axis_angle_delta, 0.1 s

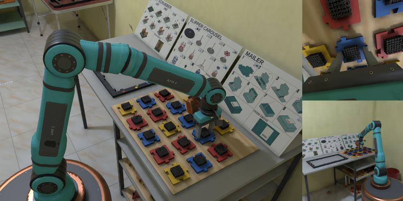R 647 -341 37, 0 0 -100, -98 18 0, 58. Camera -84 -807 893, 52 58 -63, 76 -66 2

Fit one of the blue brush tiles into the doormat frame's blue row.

position: 0.0 -0.1 0.0; gripper: 1.8
